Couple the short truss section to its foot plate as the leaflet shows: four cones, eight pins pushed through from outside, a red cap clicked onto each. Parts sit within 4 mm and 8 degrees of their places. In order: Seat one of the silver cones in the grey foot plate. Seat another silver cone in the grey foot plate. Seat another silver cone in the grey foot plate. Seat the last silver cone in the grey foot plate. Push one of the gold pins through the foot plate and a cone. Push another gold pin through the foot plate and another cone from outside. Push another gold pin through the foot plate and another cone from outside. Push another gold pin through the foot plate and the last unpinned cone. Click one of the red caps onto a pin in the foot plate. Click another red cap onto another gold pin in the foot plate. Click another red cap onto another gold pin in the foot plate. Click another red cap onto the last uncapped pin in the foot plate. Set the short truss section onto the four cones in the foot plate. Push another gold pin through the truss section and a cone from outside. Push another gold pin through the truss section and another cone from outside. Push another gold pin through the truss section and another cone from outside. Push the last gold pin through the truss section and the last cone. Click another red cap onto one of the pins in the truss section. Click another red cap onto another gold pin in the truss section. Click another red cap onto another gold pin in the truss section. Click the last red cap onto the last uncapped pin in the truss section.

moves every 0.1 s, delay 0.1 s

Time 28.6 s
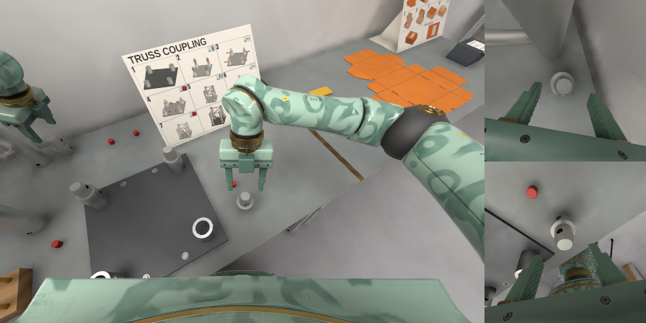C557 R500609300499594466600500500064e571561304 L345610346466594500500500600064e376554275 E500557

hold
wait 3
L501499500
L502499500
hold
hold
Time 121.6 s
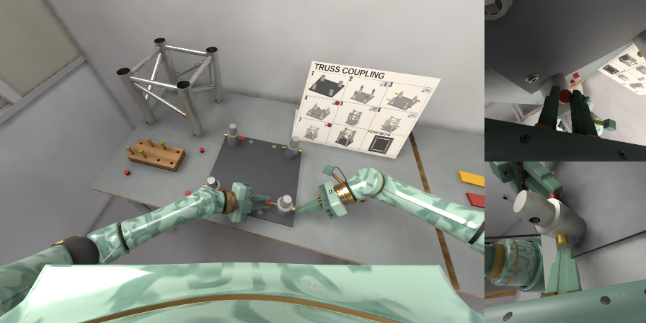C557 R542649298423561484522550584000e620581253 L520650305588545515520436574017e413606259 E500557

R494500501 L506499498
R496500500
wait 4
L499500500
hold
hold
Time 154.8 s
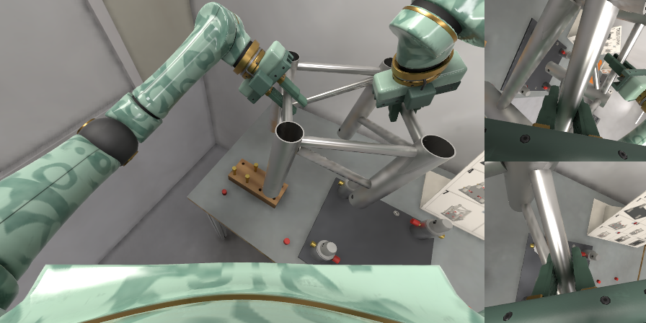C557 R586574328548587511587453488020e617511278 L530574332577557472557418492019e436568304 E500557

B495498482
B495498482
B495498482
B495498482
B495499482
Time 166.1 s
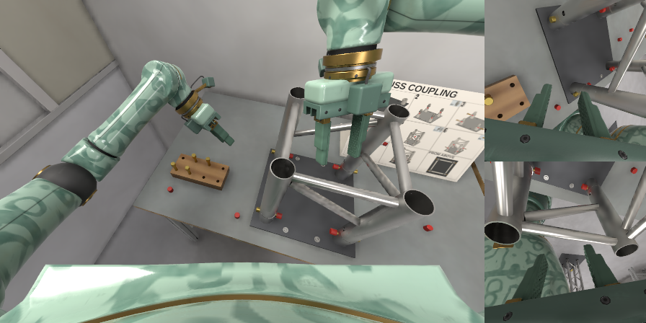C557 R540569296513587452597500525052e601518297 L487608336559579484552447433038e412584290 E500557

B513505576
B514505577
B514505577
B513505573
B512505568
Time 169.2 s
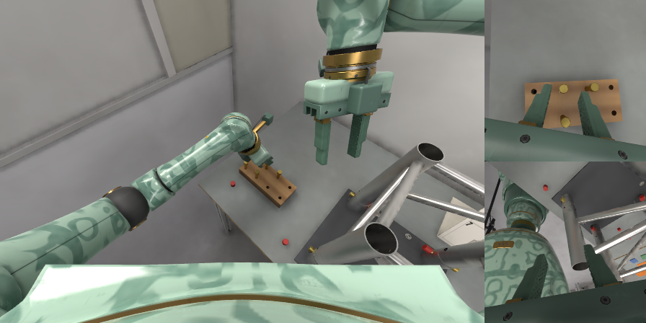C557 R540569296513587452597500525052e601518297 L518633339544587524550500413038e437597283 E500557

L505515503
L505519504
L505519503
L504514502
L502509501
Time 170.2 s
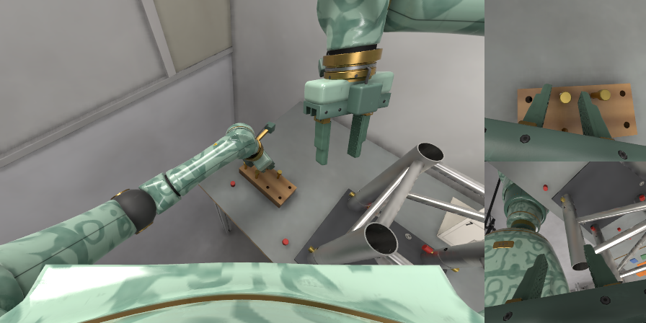C557 R540569296513587452597500525052e601518297 L520643340544586525549500413033e440597282 E500557

hold
L500499499
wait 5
L499499500
hold
hold
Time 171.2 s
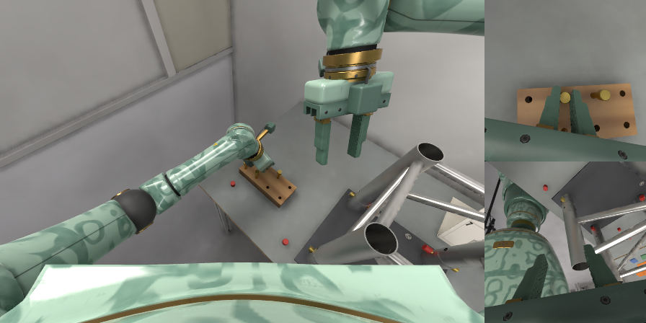C557 R540569296513587452597500525052e601518297 L520643340544586525549500413015e440597282 E500557

hold
R499507504500500500487 L499492499
R497517510 L499483499
R495532518500502500500 L500476500
R493544525500505500500 L500472500
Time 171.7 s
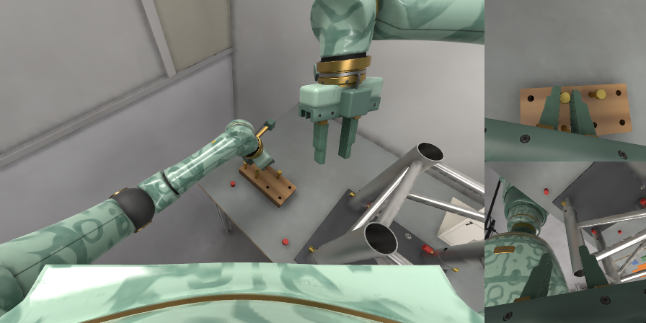C557 R538576300512586451597500524039e599522299 L520637340544586525550500413015e439597283 E500557

R492553531501507500500 L498468498499499500500
R491557533501508500500 L494467495498497499500
R490559534501509500500 L484469488494492495500
R490559534501510500500 L475472482490487491500e477508489
R490558533501510500500 L468478477485482488500
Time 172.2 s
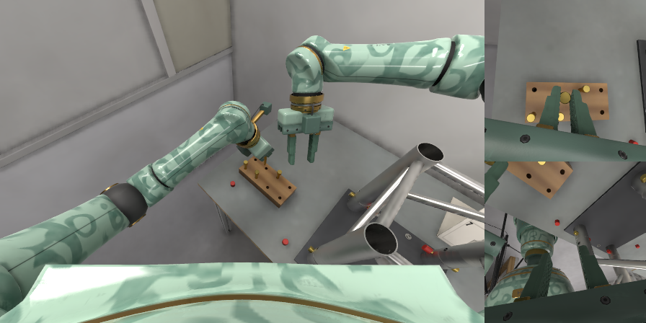C557 R534605317505586449600500509039e589539305 L514621336547585524559490420015e433596283 E500557

R491557532501508500500 L465484474481479486500
R492549528502506500500 L465491474478478485500
R493541524502504500500 L466495474475478484500
R496528517 L468498475474478485500
R498518510 L469500476473478486500
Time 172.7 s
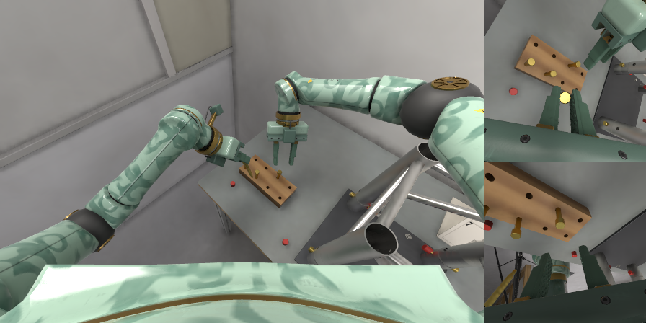C557 R530629330500586449600499500039e574553308 L497616323561578513576448460015e415601270 E500557

R499508505 L470501477473479486500e471504469
L470503478472479487500e472502467
L469504479472479488500e471499467
L467506479472478489500e471496465
L466508480473478490500e472494462
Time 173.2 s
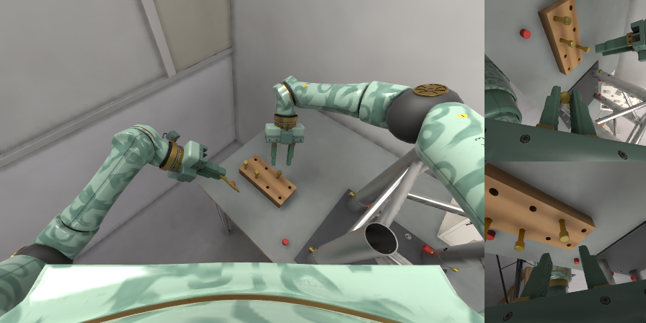C557 R529631332500587450600500500039e572554308 L480617311574567505564427523015e399602252 E500557

L464509480473478491500e472491460
L462511480473478492500e473487458
L459513480474477492500e475484457
L456516480474477492500e477481456
L453518479473478492500e480479460
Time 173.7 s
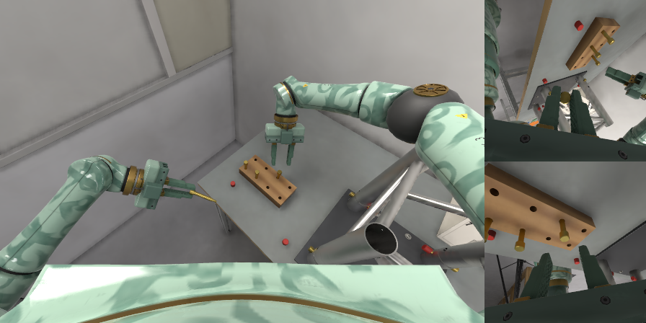C557 R529631332500587450600500500039e572555308 L456624299582556508528448581014e385594230 E500557

L453521480473481492500e483479467
R500500500 L454524481475483492500e487482476
L461525485479488493500e492488485
L470523488485492495500
L482520492492496497500
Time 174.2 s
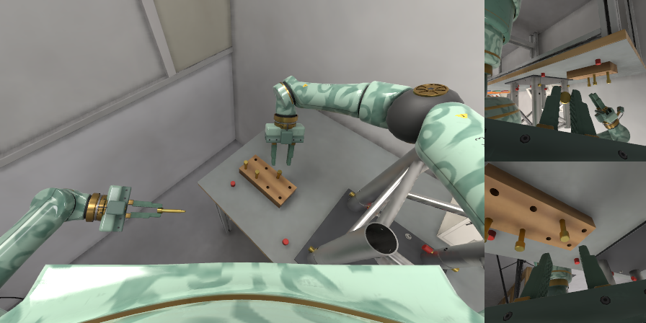C557 R529631332500587450600500500039e572554308 L437635291586550509502479598014e380586218 E500557

L491514495497499499500
L497507497499500500500
hold
hold
L501500500
hold
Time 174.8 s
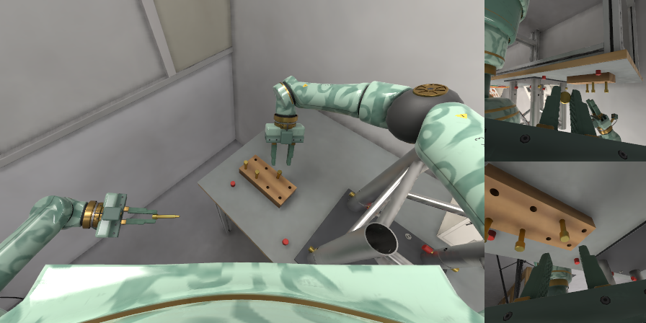C557 R529631332500587450600500500039e572554308 L435639290587549509500482598014e380587218 E500557

hold
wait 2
R499500500
hold
R500499500
hold
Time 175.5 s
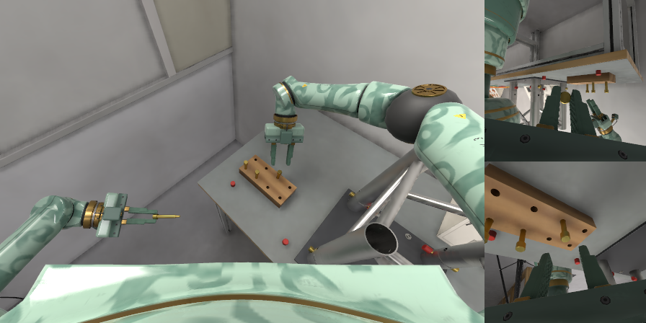C557 R529631332500587450600500500039e572555308 L435639290587549509500482598014e380587218 E500557

R501504498
R502512495500500501500
R502517494
R502519494
R501517495
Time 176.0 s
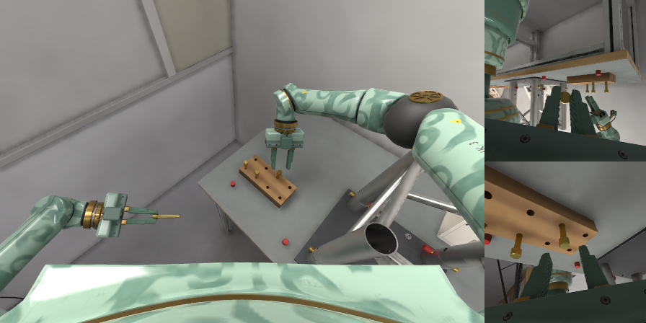C557 R530638330499587450600500500039e572558307 L435639290587549509500482598014e380587218 E500557

R500512496
R500507498
hold
hold
R500499499500500500461
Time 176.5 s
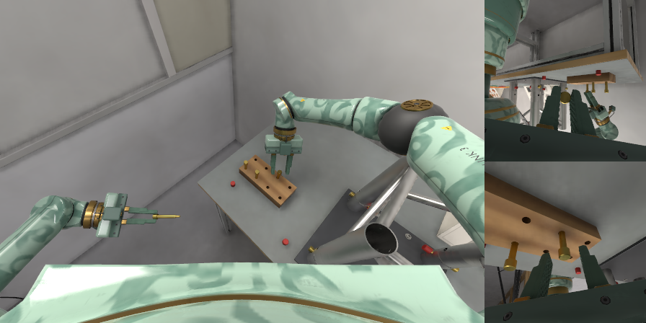C557 R530641329499587450600500500039e571561306 L435639290587549509500482598014e380587218 E500557

hold
R500500500
hold
hold
hold
R500492500
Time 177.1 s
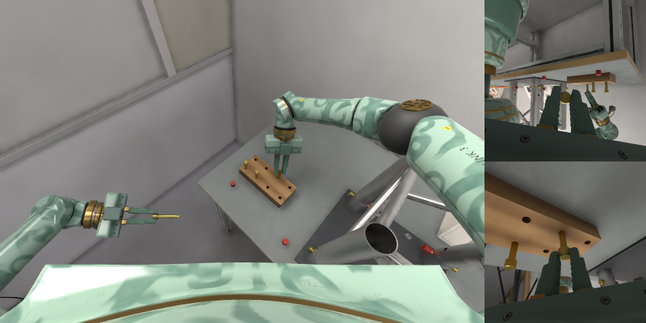C557 R530641329500586450600500500015e571561306 L435639290587549509500482598014e380587218 E500557

R500484500
R500476500
R501471499
R500467498500500501500
R499463497501499502500
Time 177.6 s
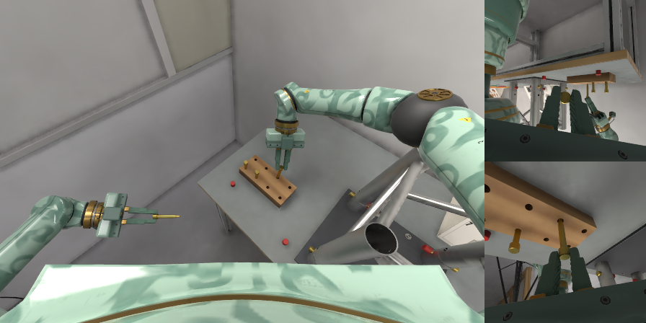C557 R530631329499587450600501500015e577553307 L435639290587549509500482598014e380587218 E500557

R497453494503497506500
R495443491506494510500
R494439488510491514500
R492437487513489517500
R492437487516486519500
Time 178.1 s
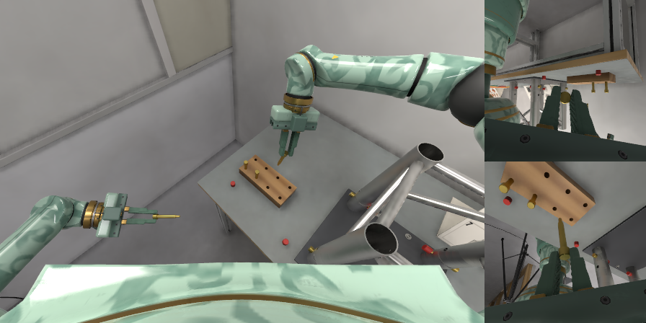C557 R528603325489592462598517511015e594538303 L435639290587549509500482598014e380587218 E500557

R492436489518484519500
R492435491519482518500
R491435493519480516500
R491435494518481514500
R492439495516484511500
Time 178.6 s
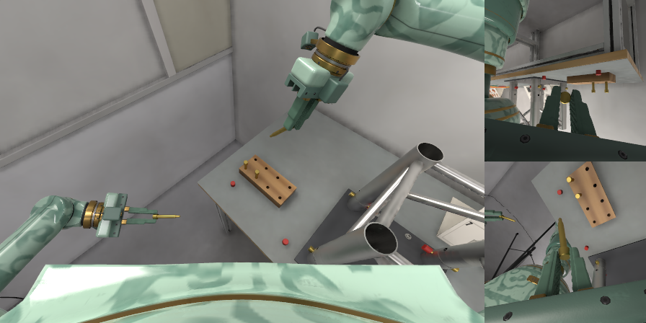C557 R523566320466593488577535553015e606526294 L435639290587549509500482598014e380587218 E500557

R494447497512489508500
R496458497507493505500
R498471497503497503500
R499481498
R500491499
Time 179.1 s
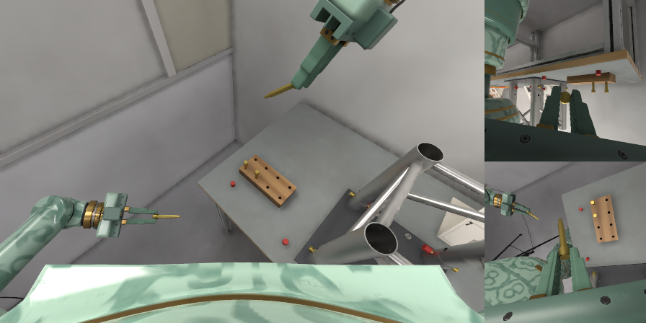C557 R521546318458591496567534566015e607519292 L435639290587549509500482598014e380587218 E500557

hold
R500500499501499500500
hold
R500499500500500500500
hold
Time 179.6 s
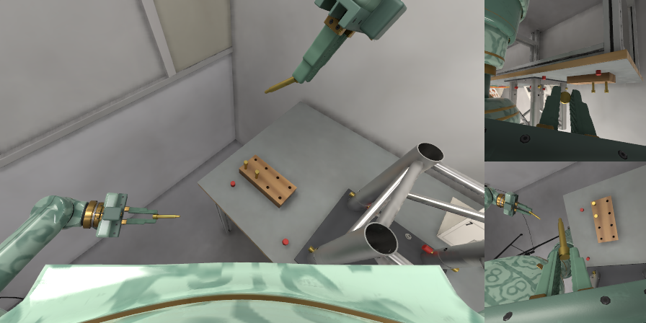C557 R521545318458591496567533567015e607518292 L435639290587549509500482598014e380587218 E500557

R500500500
hold
hold
B500499498
B499497490
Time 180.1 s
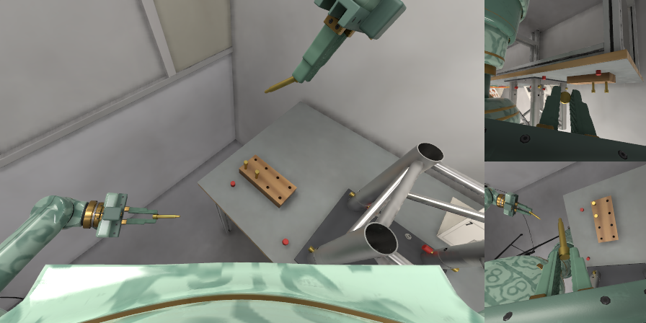C557 R521545318459591496567534566015e607518292 L435639290587549509500482598014e380587218 E500557

B497493478
B495490467
B494487456
B492484446
B490481438
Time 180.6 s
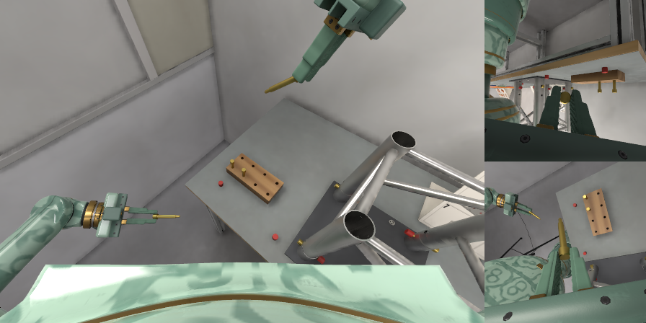C557 R521545318459591496567534566015e610518289 L435639290587549509500482598014e381587220 E500557

B490479431
B489478426
B488476421
B487476419
B487476420
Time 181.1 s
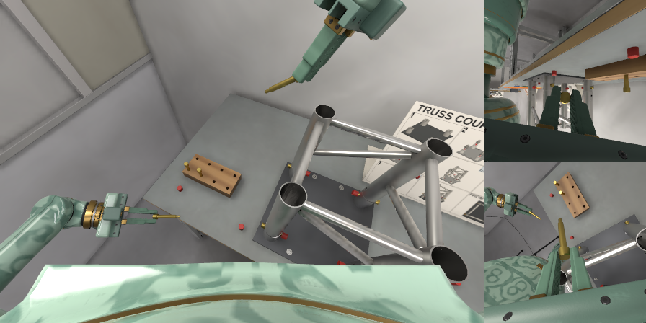C557 R521545318458591496567534566015e607518292 L435639290587549508500482598014e380587218 E500557

B488476421
B489477425
B490479431
B491482439
B492484447
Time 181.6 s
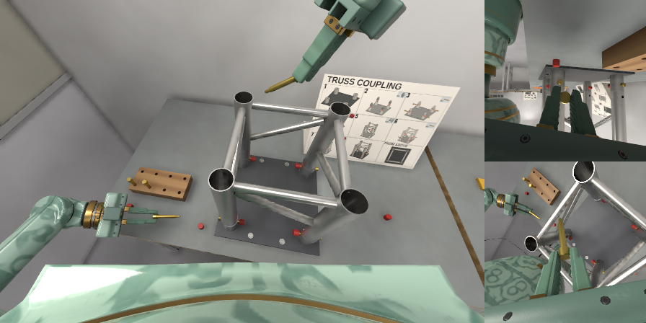C557 R521545318458591496567534566015e606518292 L434639290587549508500482598014e380587218 E500557

B493487457
B495490467
B497493479
B499497490
hold
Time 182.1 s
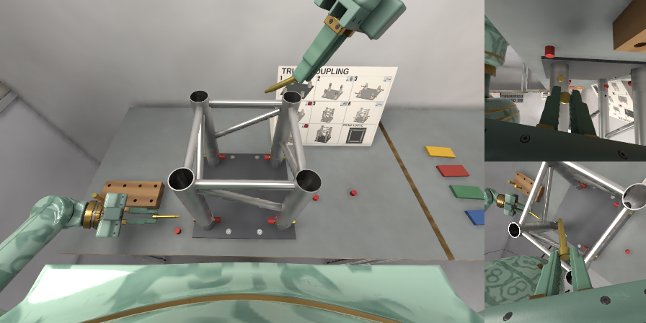C557 R521545318458591496567534566015e606518292 L434639290587549509500482598014e380587218 E500557

hold
hold
hold
R509503500 L497499500
R518508501 L495500500
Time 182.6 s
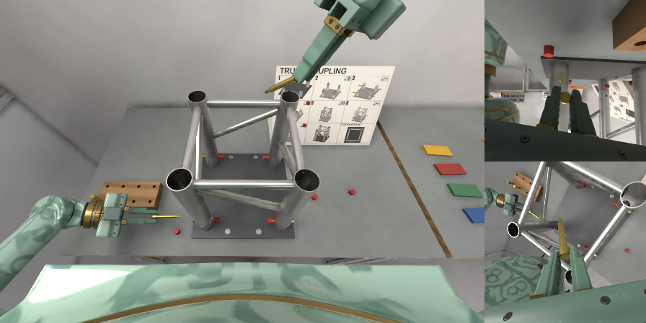C557 R521545318458591496567534566015e608519292 L435639290587549509500482598014e380587218 E500557

R534517502 L504499500
R547525501500499500500 L514498500
R555532499500498502500 L518498500
R556536497501496503500 L515498500
R552540494501493504500 L508499500
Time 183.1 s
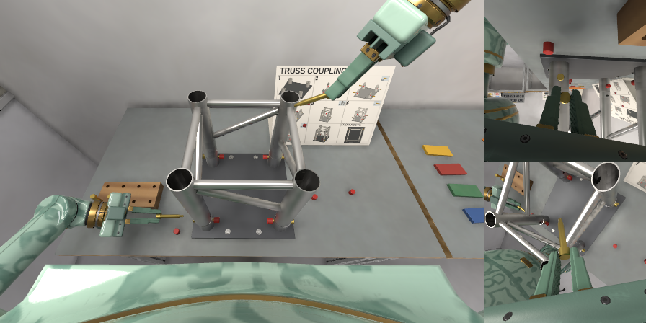C557 R546560319456589495564535569015e624529276 L439639290587549509500482598014e381588218 E500557

R549544491501491506500
R545547488500487508500
R540549484500484509500
R535551481500482511500
R531554478501482513500
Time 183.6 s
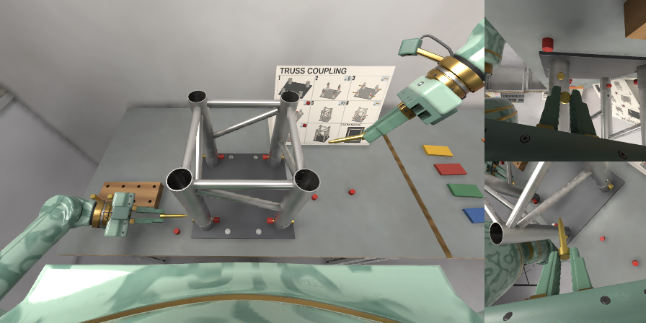C557 R567583313446583485542542580015e633538257 L440639290587549509500482598014e381588218 E500557

R526556476505484516500
R521557476509488518500
R514556477513493519500
R507556477516497519500
R499555477517498517500
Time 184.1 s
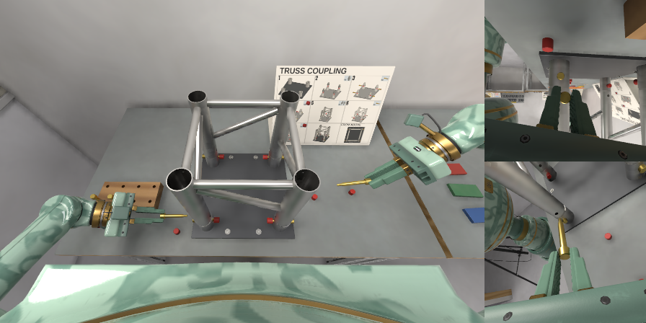C557 R578613301426565482510537592015e635544247 L440639290587549509500482598014e381588218 E500557

R491552478516498515500
R480543482512498512500e495519510
R471533486508498507500
R464521491504499503500
R462511494502499502500
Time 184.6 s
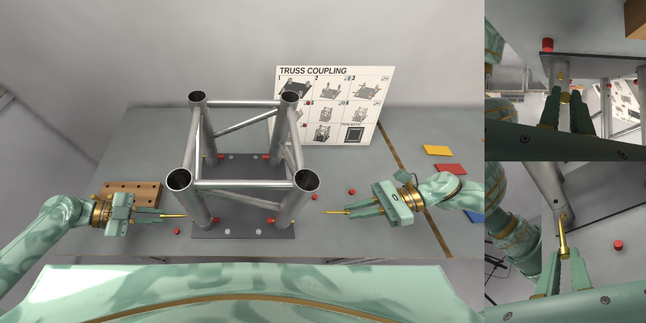C557 R569636291414550491501518598015e633554251 L440639290587549509500482598014e381588218 E500557

R470503498
R479500500500500500500
R490499500
hold
hold
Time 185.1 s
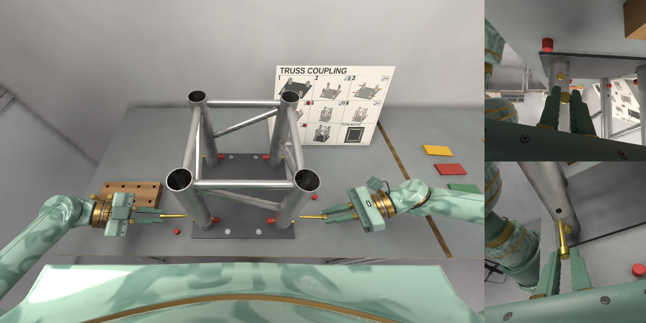C557 R557638290413549492500517598015e632556254 L440639290587549509500482598014e381588218 E500557

R500499500
hold
hold
hold
L501500499
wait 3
R496499500500500501500 L502498500499501500500
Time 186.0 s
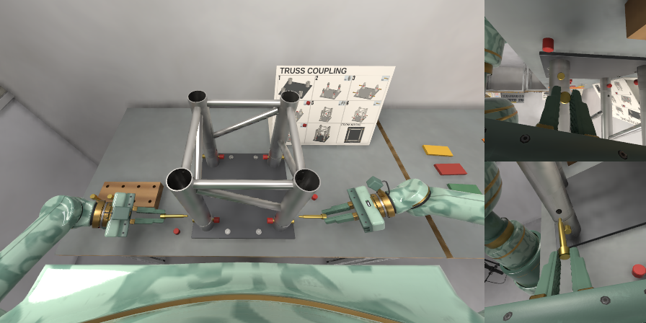C557 R557637290413549492500517598015e632556254 L440639290587549508500482598014e381588218 E500557

R493499500500501501500 L505497501
R491499500500501501500 L507497501
R491499499 L508498500
R491499499 L509499499
R491500500 L510500500
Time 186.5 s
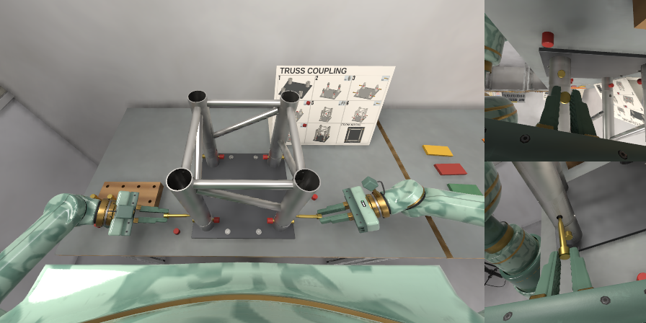C557 R553637290413548492501517598015e631557254 L444638290587549507501483599014e382589219 E500557

R489500500 L511500500
R488500500 L511499500e506505500
R489499500 L511499499e506505499
R492499500 L509500499e504504500
R495499500 L505500500e502502500
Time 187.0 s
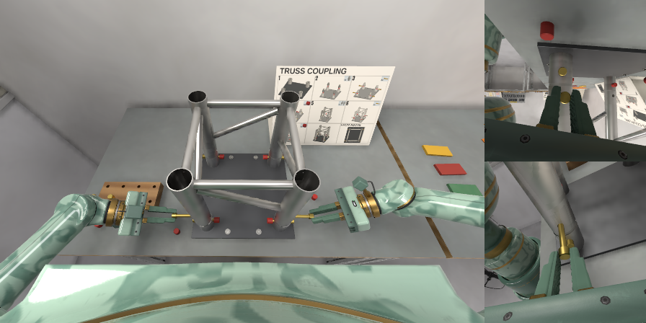C557 R547637290413548492501517598015e630559256 L450638290587549507501483599014e384591219 E500557

hold
hold
R500500499
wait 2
R494499500 L506499499
R487500500 L513499499
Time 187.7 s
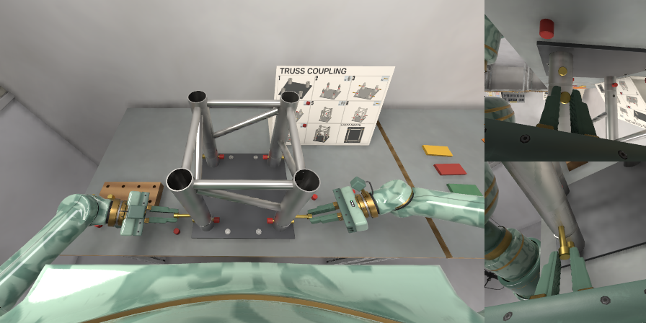C557 R545637290413548492501517598015e630560257 L452638290587549507501483599014e384592219 E500557

R484500500 L516499500
R485500500 L516500500
R486499500 L514500499
R487499500 L512499499
R490499500 L510499500
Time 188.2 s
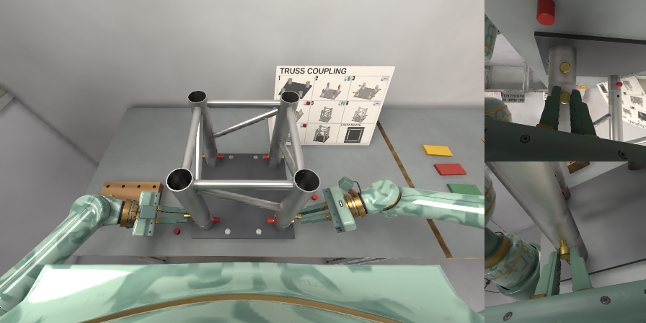C557 R538637290413548492501517598015e628562260 L459638290587549508501483599014e387594220 E500557

R492499500e498500506 L508500500
L505499500
hold
R499500499
hold
R499500499500500500516 L500500499500500500517
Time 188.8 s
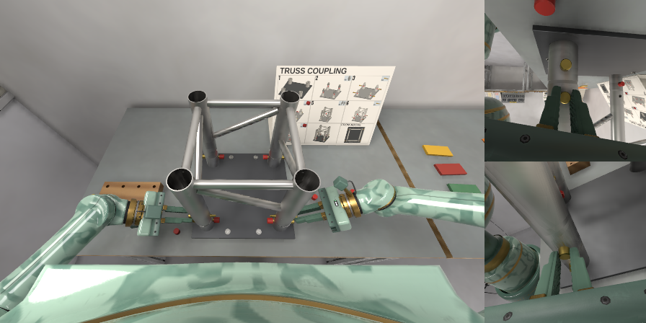C557 R536637290413548492501517598015e627562261 L461638290586550508501483599014e388595221 E500557

hold
hold
hold
R502499500 L499499500
R509497501 L492498500
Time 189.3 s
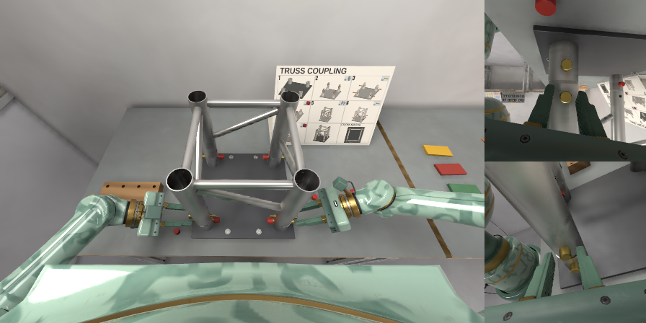C557 R536637290413548492501518598031e627562261 L461638290587550508501483599031e388595220 E500557

R516494502500500500507 L484496500e494494498
R521488505 L475493503503502503500e489490499
R524480510499501499500 L469491507507504507500
R523466518496502496500 L467491516513508513500
R521454525493504493500 L468492522518512519500
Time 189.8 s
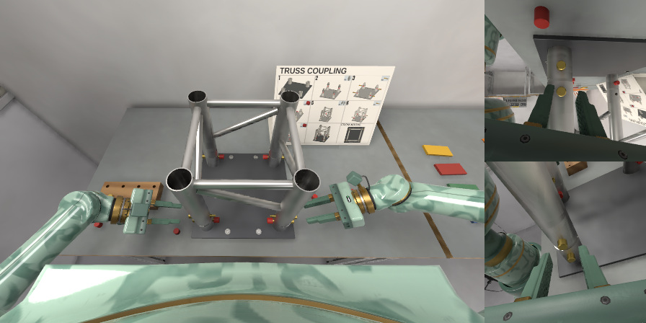C557 R546631293413550493502519598038e631554257 L449635292583555508507476597031e381589222 E500557

R518447528490506490500 L470492525520516523500
R515446525488508488500 L473493523519517523500e489489523
R512445521486510486500 L472492523518519523500e491490523
R508446517485512484500 L471492522516519523500e491489523
R503445514485514483500 L471491521512517520500e492489522
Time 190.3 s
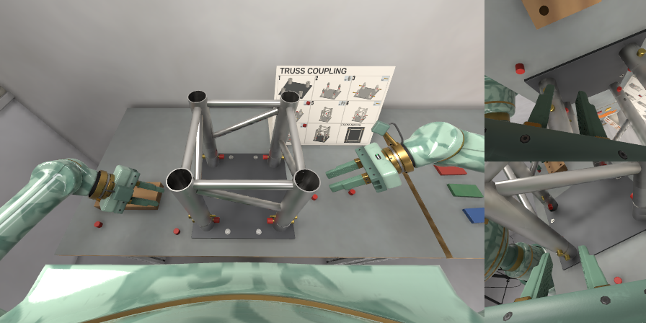C557 R554603306425565492522536591038e634541254 L433631305558581509549457576031e375582234 E500557

R498443511485515481500 L474491520509513515500e494490519
R488444510485515481500 L480493515505508508500
R476447510486515482500 L486495510502503504500
R462455512489513485500e476471551
R453464514493510488500 L498499501500500500500
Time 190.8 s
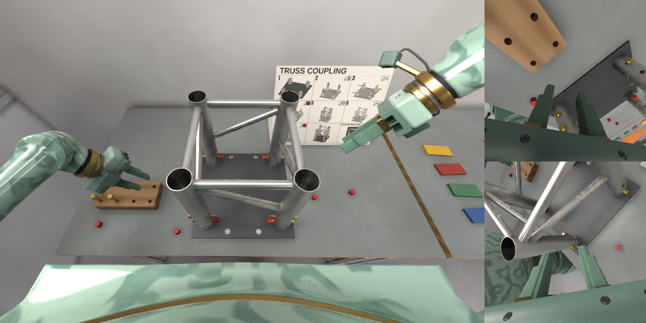C557 R548574312448585490558543569038e628529270 L422627313543590510568460561031e372579241 E500557

R452476513496507493500
R457486510498504497500
R469494507499502499500
R480498504
R490500501
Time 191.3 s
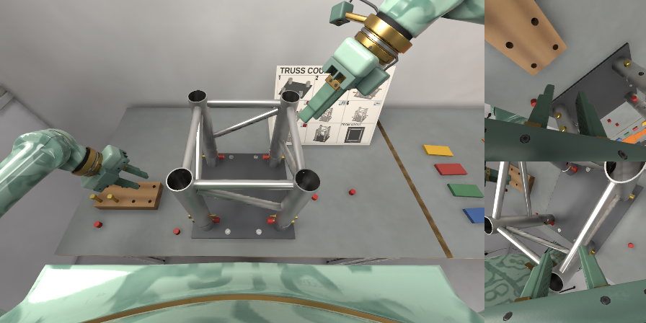C557 R528565318456589490568541561038e614522287 L422627313543589510568460561031e372579240 E500557

R497500500
hold
hold
hold
hold
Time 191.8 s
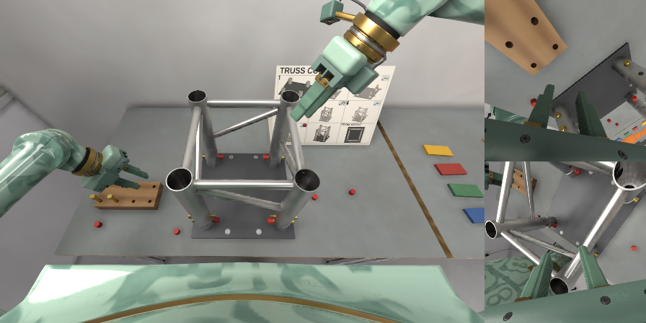C557 R526565318456589490568541561038e613522287 L422627313544589510568460561031e372579240 E500557

B501502505
B502505516
B503508528
B504512539
B506516549
